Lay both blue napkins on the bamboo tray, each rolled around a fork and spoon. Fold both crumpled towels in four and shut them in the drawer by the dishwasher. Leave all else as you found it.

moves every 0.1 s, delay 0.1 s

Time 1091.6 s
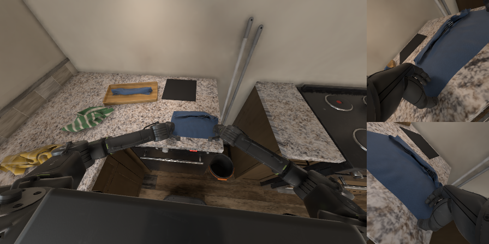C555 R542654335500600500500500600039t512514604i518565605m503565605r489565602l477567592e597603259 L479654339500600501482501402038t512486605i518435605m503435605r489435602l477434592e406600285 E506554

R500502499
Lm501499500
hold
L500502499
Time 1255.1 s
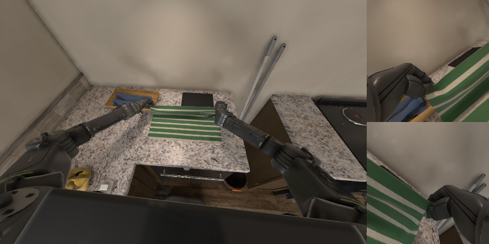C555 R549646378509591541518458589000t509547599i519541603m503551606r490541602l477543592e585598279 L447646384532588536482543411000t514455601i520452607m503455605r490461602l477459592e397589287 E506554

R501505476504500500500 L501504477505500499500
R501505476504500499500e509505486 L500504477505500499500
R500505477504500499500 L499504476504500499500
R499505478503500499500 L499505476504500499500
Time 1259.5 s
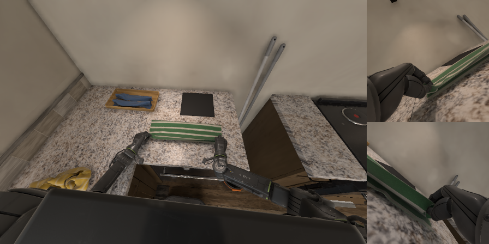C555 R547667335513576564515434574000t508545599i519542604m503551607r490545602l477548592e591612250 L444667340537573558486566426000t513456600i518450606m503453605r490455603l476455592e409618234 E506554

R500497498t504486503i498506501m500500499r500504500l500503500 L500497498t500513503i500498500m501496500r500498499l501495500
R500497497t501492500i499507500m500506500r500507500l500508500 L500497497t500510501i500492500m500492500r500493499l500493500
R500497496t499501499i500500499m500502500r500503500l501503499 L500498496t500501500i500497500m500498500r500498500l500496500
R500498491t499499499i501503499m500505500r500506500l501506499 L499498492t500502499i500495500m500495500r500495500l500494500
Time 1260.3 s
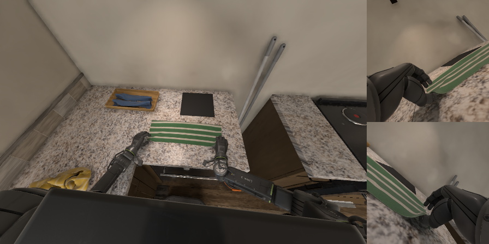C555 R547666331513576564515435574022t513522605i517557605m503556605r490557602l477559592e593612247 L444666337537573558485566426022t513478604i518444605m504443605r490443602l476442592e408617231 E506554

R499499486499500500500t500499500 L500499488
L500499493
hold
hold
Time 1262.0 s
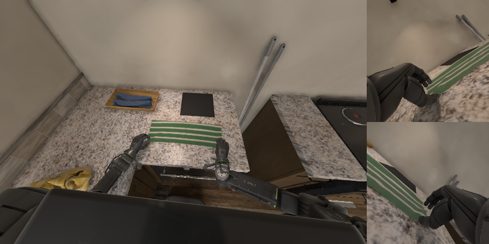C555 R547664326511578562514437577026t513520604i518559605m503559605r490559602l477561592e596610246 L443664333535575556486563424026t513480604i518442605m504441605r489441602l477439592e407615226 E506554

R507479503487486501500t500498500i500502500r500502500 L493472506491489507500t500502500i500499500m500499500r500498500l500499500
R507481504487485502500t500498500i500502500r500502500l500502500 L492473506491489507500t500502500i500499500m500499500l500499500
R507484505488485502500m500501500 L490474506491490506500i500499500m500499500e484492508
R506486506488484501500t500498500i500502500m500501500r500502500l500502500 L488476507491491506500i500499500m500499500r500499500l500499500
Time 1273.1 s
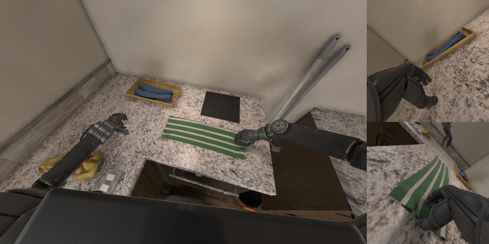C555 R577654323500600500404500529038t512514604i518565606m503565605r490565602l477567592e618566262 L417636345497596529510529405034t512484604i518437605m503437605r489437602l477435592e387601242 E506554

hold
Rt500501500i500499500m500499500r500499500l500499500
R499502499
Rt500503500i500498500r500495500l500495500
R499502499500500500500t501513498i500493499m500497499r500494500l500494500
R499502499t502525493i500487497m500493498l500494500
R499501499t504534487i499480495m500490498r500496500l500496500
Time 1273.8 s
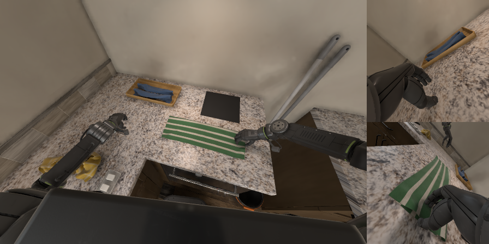C555 R577654323500600500404500529032t513518604i518563605m503563605r490561602l476563592e618566262 L417636345497596529510529405034t512484604i518437605m503437605r489437602l477435592e387601242 E506554

R499501499i499483495m500490498r500496500l500496500
R498500499t501510496i500491497r500495500l500495500
R498501499500500501500t500501501i500494499m500497500r500494500l501494500
R498501499t499496503i500496500m500498501r500495500l501495500
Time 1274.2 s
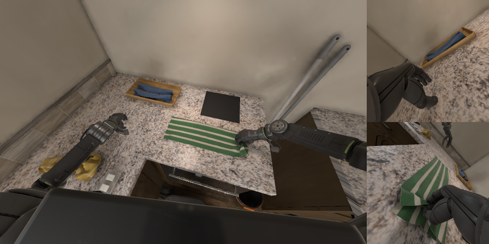C555 R576654323500600500404499529000t514541598i517552603m503554603r490555602l476557592e618566262 L417636345497596529510529405034t512484604i518437605m503437605r489437602l477435592e387601242 E506554

R498501500t499495503i500497500m500499501r500497500
Rt499491504i500500501m500501501r500501500l500501500
Rt499489503i500503501m500502501r500503500l500503500
R499501499t499489504i500505502m500503502r500504500l500504500
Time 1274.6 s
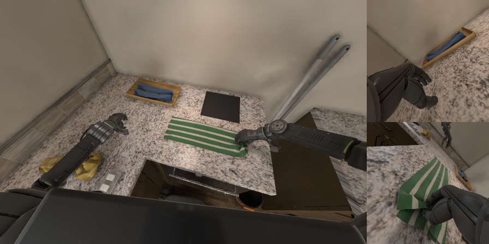C555 R576654323499600500404499529003t514535601i517549604m503551604r490551602l477553592e618567263 L417636345497596529510529405034t512484604i518437605m503437605r489437602l477435592e387601242 E506554

R498502500501500501500t499494502i500504502m500502502r500501500l500501500
Rt500496502i501504502
R498502500t500501500i500501501m500501501r500495500l500496500
R499501500500500501500t501512496i500496498m500498499r500494500l500494500
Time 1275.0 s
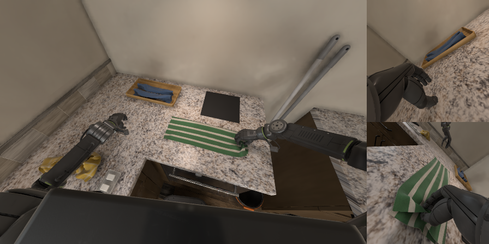C555 R575654324498600501404498529010t513528604i517550605m503552605r490554602l477556592e618567263 L417636345497596529510529405034t512484604i518437605m503437605r489437602l477435592e387601242 E506554

R498501500500500502500t502521492i500491497m500495498r500494500l500494500
Rt502522490i500490496m500494498
R498501499501500502500t503523487i499487495m500494498
R498501498501500502500t503525485i499486494m500493497r500498500l500499500
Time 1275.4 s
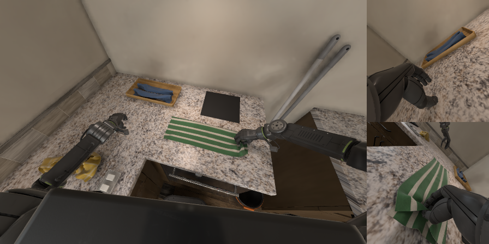C555 R575654324496600501404496529000t514536602i518548604m503550604r490548602l477549592e617567262 L417636345497596529510529405034t512484604i518437605m503437605r489437602l477435592e387601242 E506554

R498501498501500502500t504526485i499485494m501493497l500499500
Ri500484493m501492497r500498500
R499501500r500498500l500498500
R498501500500500501500t504527484i499483492m500491496r500497499
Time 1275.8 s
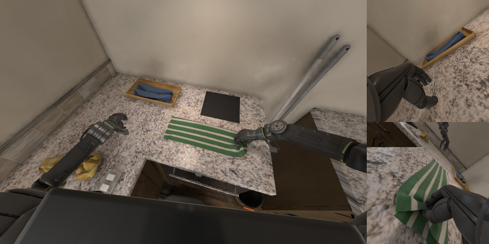C555 R574654324494600502405494529000t514537602i518548604m504549604r489547603l477548592e617568262 L417636345497596529510529405034t512484604i518437605m503437605r489437602l477435592e387601242 E506554

Ri495484493l500498500
R499502499
Ri501482492r500498500
R500501499t505526484
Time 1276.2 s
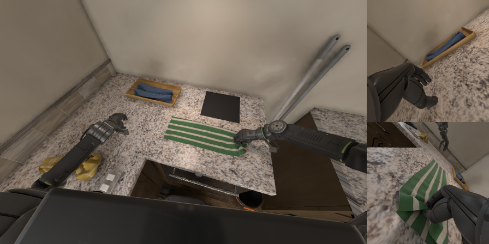C555 R574654324493600502405493529000t512537602i514549604m503549604r489546602l477546592e617568262 L417636345497596529510529405034t512484604i518437605m503437605r489437602l477435592e387601242 E506554

hold
hold
hold
hold
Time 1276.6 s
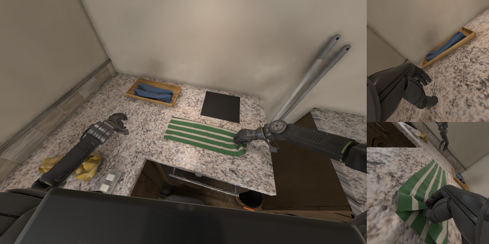C555 R574654324493600502405493529000t513537602i517549605m503549604r489545603l477546592e617568262 L417636345497596529510529405034t512484604i518437605m503437605r489437602l477435592e387601242 E506554

R502499498501500502500
R504496498502500504500
R506493497502500506500
R506491498502500506500
hold
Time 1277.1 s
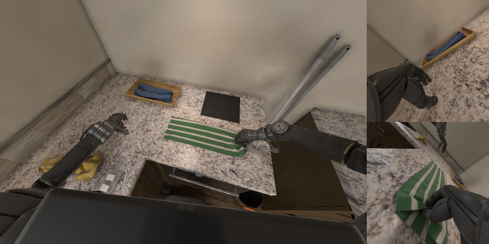C555 R574653324490599503405489529000t513537602i517549605m503549604r489545603l477546592e618569260 L417636345497596529510529405034t512484604i518437605m503437605r489437602l477435592e387601242 E506554

hold
R500498499
hold
hold
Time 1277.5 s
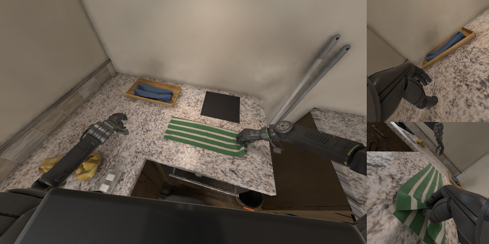C555 R575652323486599504405486529000t513537602i517549605m503549604r489545603l477546592e618569259 L417636345497596529510529405034t512484604i518437605m503437605r489437602l477435592e387601242 E506554

B499496500
B497486500
B494471501
B491457501
L507496497 B489448500
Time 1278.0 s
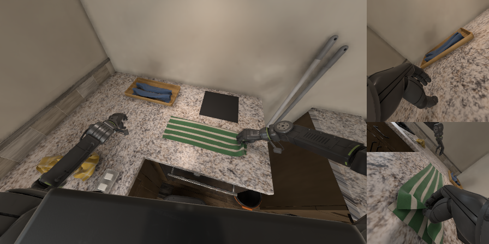C555 R577651323487599504405486529000t513537602i517549605m503549604r489545603l477546592e621569258 L418637344498596529510529405034t512484604i518437605m503437605r489437602l477435592e390601241 E506554

B488446500
B489451500
R496499500500500500500 B491462500
B495476500
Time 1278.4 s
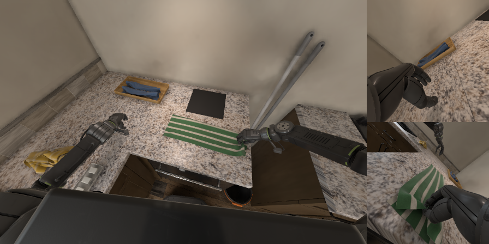C555 R574652324486599504405485529000t513537602i517549605m503549604r489545603l477546592e616569260 L416635345496596529510529405034t512484604i518437605m503437605r489437602l477435592e385601242 E506554

hold
hold
hold
hold
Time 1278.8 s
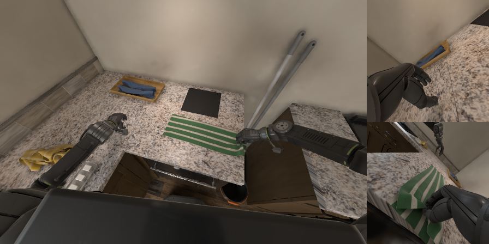C555 R574652324486599504405485529000t513537602i517549605m503549604r489545603l477546592e617569260 L416636345497596529510529405034t512484604i518437605m503437605r489437602l477435592e386601242 E506554

hold
hold
hold
hold
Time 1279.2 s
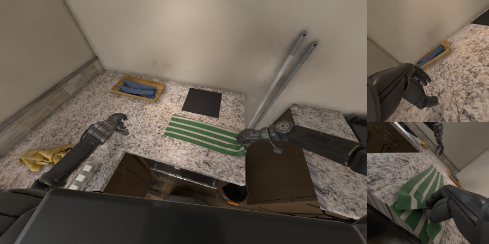C555 R575652323486599504405485529000t513537602i517549605m503549604r489545603l477546592e618569259 L417636345497596529510529405034t512484604i518437605m503437605r489437602l477435592e387601242 E506554

hold
hold
hold
hold
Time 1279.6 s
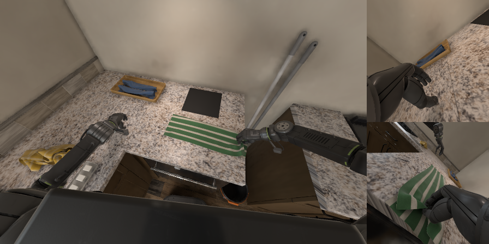C555 R575652323486599504405485529000t513537602i517549605m503549604r489545603l477546592e619569259 L417636345497596529510529405034t512484604i518437605m503437605r489437602l477435592e387601242 E506554

hold
R505499497501500501500
R510499496501500503500
R515500494501500504500
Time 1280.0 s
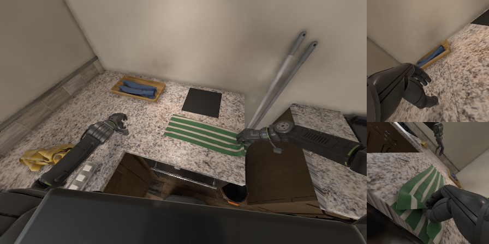C555 R575652323486599504405485529000t513537602i517549605m503549604r489545603l477546592e618569259 L417636345497596529510529405034t512484604i518437605m503437605r489437602l477435592e387601242 E506554

R515500494501500505500
R512500496
hold
hold
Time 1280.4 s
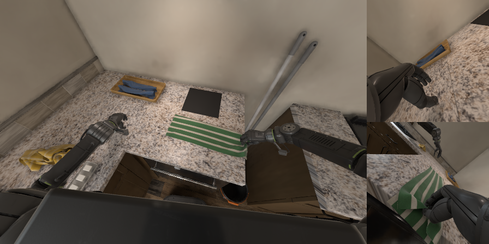C555 R580652322481598506406480529000t513537602i517549605m503549604r489545603l477546592e619570256 L417636345497596529510529405034t512484604i518437605m503437605r489437602l477435592e387601242 E506554

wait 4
R500500498
hold
R499500498
hold
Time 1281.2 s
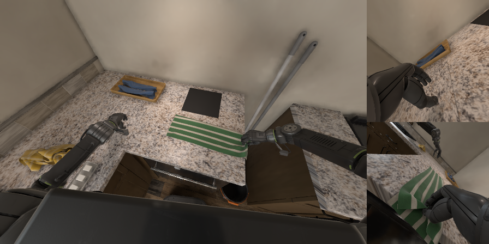C555 R581652322481598506406480529000t513537602i517549605m503549604r489545603l477546592e619570256 L417636345497596529510529405034t512484604i518437605m503437605r489437602l477435592e387601242 E506554

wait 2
Rt504525485i500482492
R500499499501501500500t503523487i500483493m500492497
Rt502517492i501487495m500494498r500500499l500502500
R501499499503502500500t501502499i502496499m500499500r500504499l500505500
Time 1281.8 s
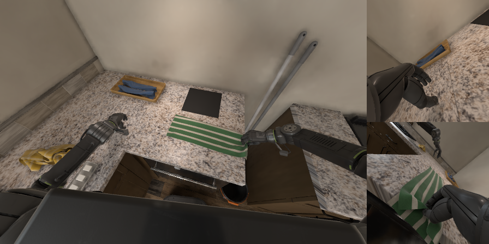C555 R581652322481598506406480529000t513537602i515549605m503549604r489545603l477546592e619570256 L417636345497596529510529405034t512484604i518437605m503437605r489437602l477435592e387601242 E506554

R501499499504502499500t498490502i498504500m501504500r501507499l500508500
R502498498505502499500i499503500m501502500l500506500
R502498497506502499500t499484502i500508500m500507500r500508500l500506500
R504498497507503501500t500493501i500503500m500503500r500503500l500503500
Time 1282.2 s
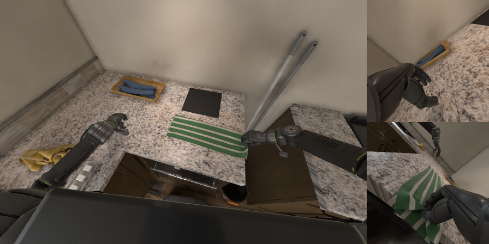C555 R581652322482598510407479530008t513531603i517551605m504551605r490551602l477553592e620570254 L417636345497596529510529405034t512484604i518437605m503437605r489437602l477435592e387601242 E506554

R509497495510503504500t500492500i500507500m500507500r500506500l500507500
R514496493513504507500t500498500i500503500m500503500r500503500l500504500
R521496490515504509500t500495500i500506500m500506500r500507500l500507500e504509474
R524497490517504511500t500498500i500502500m500502500r500503500l500503500e501517470
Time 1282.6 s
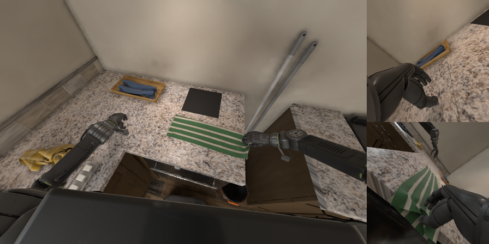C555 R583651321479596520409473531024t513521604i518557605m503557605r490557602l477559592e621570249 L417636345497596529510529405034t512484604i518437605m503437605r489437602l477435592e387601242 E506554

R525499490518505512500t500494500i500505500m500506500r500506500l500506500e496529467
R524501490518505512500t500497500i500503500m500502500r500502500l500503500e492535469
R523505490517506512500t500495500i500505500m500505500r500505500l500505500e487539471
R521508490515507512500e484539477
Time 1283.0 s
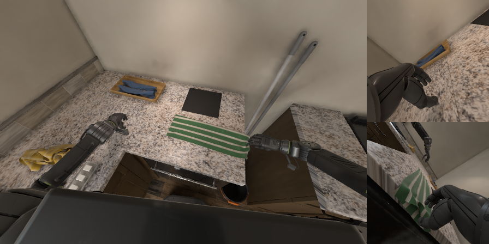C555 R591650319468586540415456528033t512517604i518562605m503562605r490563602l477565592e621577239 L417636345497596529510529405034t512484604i518437605m503437605r489437602l477435592e387601242 E506554

R516512492512506511500e482537486
R510515494509505509500
R505515496506503507500
R501514498504502505500
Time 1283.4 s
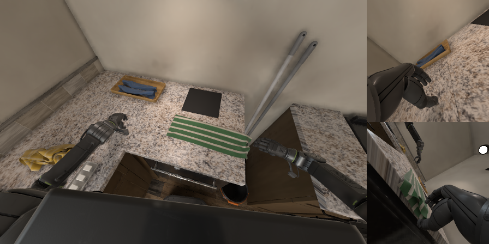C555 R596653317461575554423441526039t512514604i518565605m503565605r490566602l477567592e616589234 L417636345497596529510529405034t512484604i518437605m503437605r489437602l477435592e387601242 E506554

R500509499
R499504499501500501500
hold
hold
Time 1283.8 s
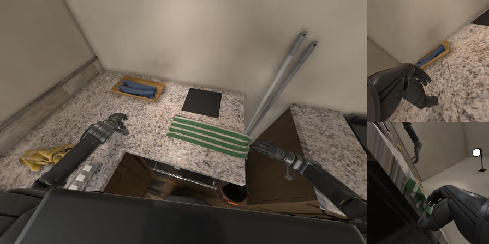C555 R597656317459571557426437525039t512514604i518565605m503565605r490566602l477567592e613594234 L417636345497596529510529405034t512484604i518437605m503437605r489437602l477435592e387601242 E506554

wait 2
R501500503t500496500i500503500m500503500r500503500l500503500e496505502
R502500507t500497500r500502500e494508506
R502501512t500492500i500508500m500508500r500507500l500507499e491512511
R502501516t500498500i500502500m500502500r500502500l500502500e489512515
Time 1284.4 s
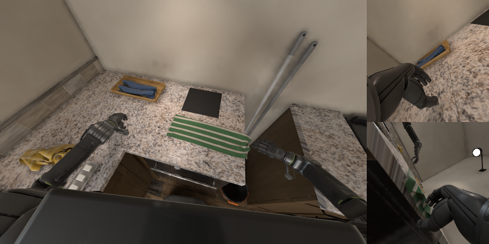C555 R597656318458571557426437524043t512511604i518567605m503568605r490568602l476570592e612595235 L417636345497596529510529405034t512484604i518437605m503437605r489437602l477435592e387601242 E506554

R501501518t500493500i500506500m500506500r500506500l500506499e488512518
R500501518t500498500i500501500m500501500r500502500l500501500e489510518
R498501516t500493500i500507500m500507500r500507500l500505498e491509517
R496501514t500498500i500502500m500502500r500502500l501500500e492507514
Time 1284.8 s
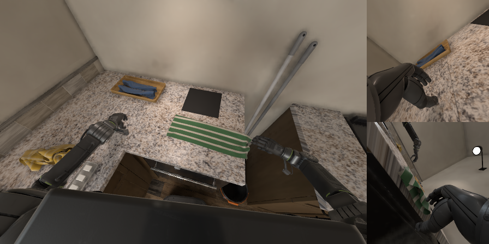C555 R598657323458571557426437524055t512506604i518573605m503573605r490573602l476576591e608599240 L417636345497596529510529405034t512484604i518437605m503437605r489437602l477435592e387601242 E506554

R494501512t500493500i500507500m500506500r500506500l501504499e493505511
R493501509499500500500t500493500i500507500m500507500r500507500l500505498e495504508
R490501507l500506498e495505504
R487501505e495506500
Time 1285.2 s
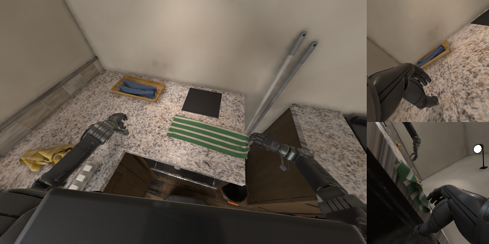C555 R596658328458571557426437525068t512499604i518580605m503579605r489580602l477580590e605601245 L417636345497596529510529405034t512484604i518437605m503437605r489437602l477435592e387601242 E506554

R483501505e494507497
R479500505e494507496
R477500506
R478500506
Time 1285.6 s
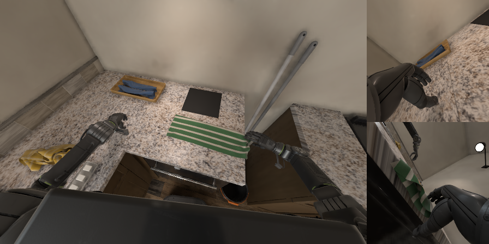C555 R591658330458571556426437525074t512496604i518583605m503583605r489583602l477583588e604603244 L417636345497596529510529405034t512484604i518437605m503437605r489437602l477435592e387601242 E506554

R481500505
R485500503
R491500501
hold
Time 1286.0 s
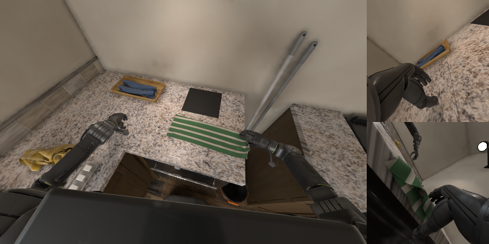C555 R585658332458571556426437525074t512496604i518583605m503583605r489583602l477583588e602605243 L417636345497596529510529405034t512484604i518437605m503437605r489437602l477435592e387601242 E506554

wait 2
R499499499t501501500i500499500m500499500r500499500l500499500
Rt501503500i500496500m500497500r500497500l499500500
R499498499501500500500t500506501i500496501m500498500r500493500l500496502
Rt500516501i500492501m500495500r500493500l500495503
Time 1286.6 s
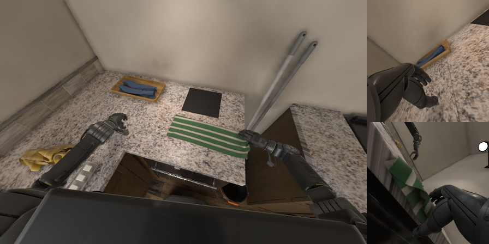C555 R583658332458571556426437525072t513497604i518581605m503582605r489582602l477582588e602605243 L417636345497596529510529405034t512484604i518437605m503437605r489437602l477435592e387601242 E506554

R499498500t500503500i500497500r500497500l500499500
R499498500t500511500i500494500m500496500r500497500l500497501
R499497500t501524496i500486499m500492500r500496500l500495501
Rt503536491i499479498m500488499r500495500l500493502
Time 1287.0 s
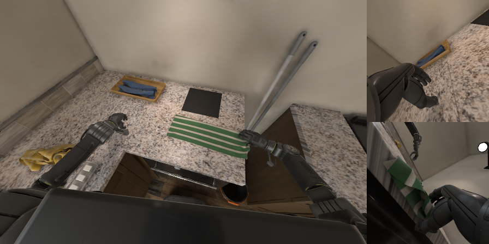C555 R583658332458571557426437525057t513506605i518575606m503577605r490576602l476579590e602605243 L417636345497596529510529405034t512484604i518437605m503437605r489437602l477435592e387601242 E506554

R500497499500500499500t503533489i499479496m500485498r500492500l500491501
R499497499t503523491i500484496m500486498r500491500
R498497500t502511496i501492498m500494499r500495500
R496497500t501496501i501501500m500500501r500497500l500497500
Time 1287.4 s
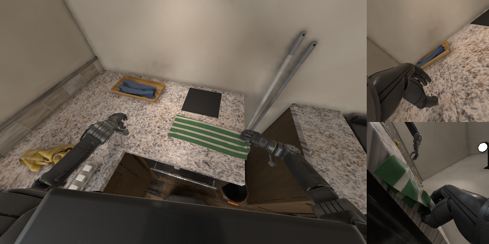C555 R584657332459571557426437525018t512529601i517558604m503562603r490568602l477569592e602604242 L417636345497596529510529405034t512484604i518437605m503437605r489437602l477435592e386601242 E506554

R497497501t501483503i500509502m500507502r500501500l501500500
R498497500t500486503i500507502m500503502r500498500l500497500
R500497500t501487502i500505501m500502501r500499500l500499500
R501496499t500498501i500498500m500498500r500497500l500497500
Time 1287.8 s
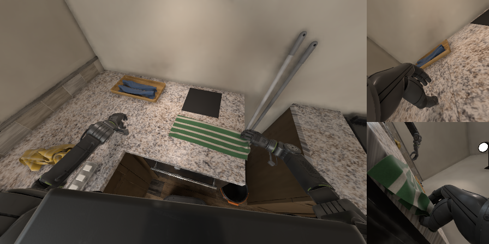C555 R584656333459571557426438525033t513518604i517563605m503564605r490565602l477567592e603604242 L417636345497596529510529405034t512484604i518437605m503437605r489437602l477435592e387601242 E506554

R502496498t500506500m500499500r500494500l500494500
R502496498t501518497i500492499m500497499
R502496498t502529491i500487497m500494498
R502496499t500499500i500499500m500498500l500498500
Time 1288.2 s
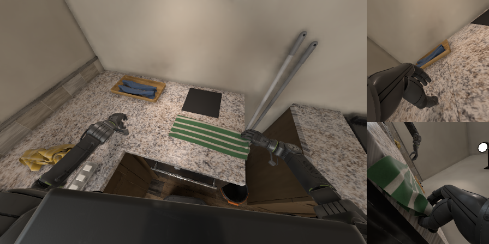C555 R584655332459571557426437525028t513521604i517560605m503562605r490560602l477561592e604604242 L417636345497596529510529405034t512484604i518437605m503437605r489437602l477435592e387601242 E506554

R502496499i500500501m500497501r500498500l500498500
R501496499i500500502m500498502r500495500l500496500
R502497498m500496500
R503497498i500495500m500495500r500495500l500495500
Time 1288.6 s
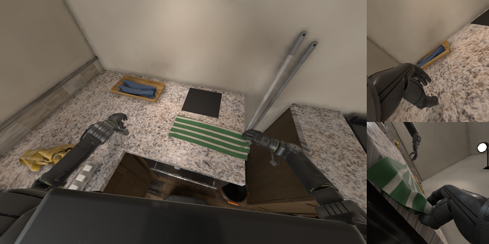C555 R585654332459571557426438525023t513521604i517556605m503558605r490557602l477558592e604603241 L417636345497596529510529405034t512484604i518437605m503437605r489437602l477435592e387601242 E506554

R503498498m500494500
R503498498i500495500r500495500l500495500
R503499498m500495500
Rt501513497i500493497m500497498r500494500l500494500
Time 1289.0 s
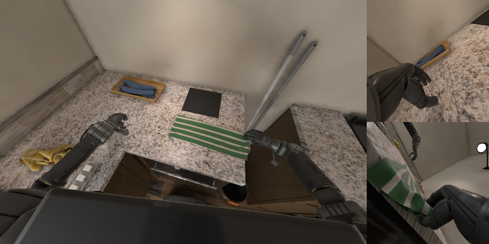C555 R586654332459571557426438525019t513520604i517551606m503552606r490552602l476553592e605603241 L417636345497596529510529405034t512484604i518437605m503437605r489437602l477435592e387601242 E506554

R502500498t503527491i499487494m500494497r500495500
R502500499t504536484i499483492m500491496l501496500
Rt503526487r500497500l501497500
Rt503524487i499485493m501494498
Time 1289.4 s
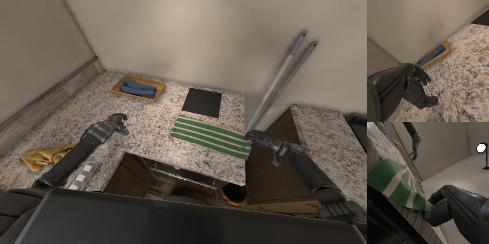C555 R587654332459571557426437525000t514533601i517545603m503546603r490546602l476547592e605603241 L417636345497596529510529405034t512484604i518437605m503437605r489437602l477435592e387601242 E506554

R500500499t503524487i498483493m501493498r500497500l500497500
Rt502525486i497482492m501493497r500497500l500497500
Ri497481492m500492497r500496500l500496500
Rt503527485i498480491m500491496
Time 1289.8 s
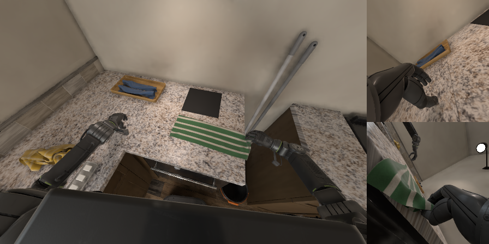C555 R587654332459571557426437525000t515534602i518545605m504545604r490542602l477544592e605603241 L417636345497596529510529405034t512484604i518437605m503437605r489437602l477435592e387601242 E506554

Rr500497500
Rt503528484i498479490m501491496l500498500
Rt503529484i498478490m502491496
hold
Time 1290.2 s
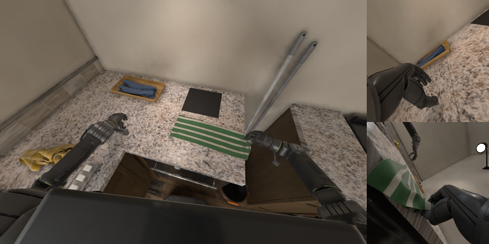C555 R587654332459571557426437525000t514533602i518544605m502543604r489539602l477541592e605603241 L417636345497596529510529405034t512484604i518437605m503437605r489437602l477435592e387601242 E506554

R500500499t503530483m502490495
Ri497477489
Rt503531482
hold
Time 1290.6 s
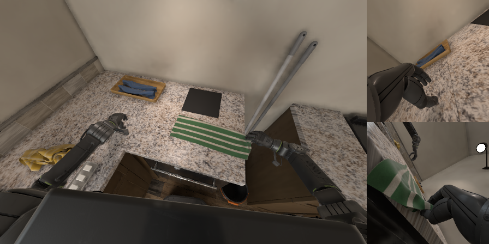C555 R587654332459571557426437525000t516533603i518544606m507544606r490539602l477540592e605603241 L417636345497596529510529405034t512484604i518437605m503437605r489437602l477435592e387601242 E506554

Rm497489494
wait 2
R500495499
R500491499500500499500
R500484499499500497500
R500480499499500495500
